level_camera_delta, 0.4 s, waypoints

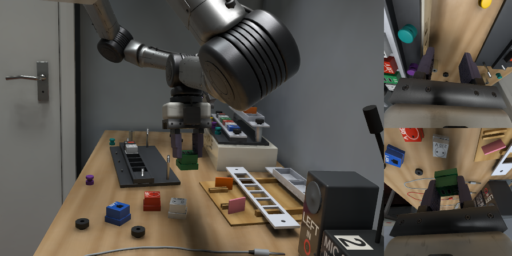R 2 216 758, 8 97 -23, 95 0 30, 34. L 31 238 1206, 0 100 0, -98 0 -17, 49. Camera 362, 1 21 98, 100 -6 0

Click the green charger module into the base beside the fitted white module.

R467500573500421500466 L500500500500500500500
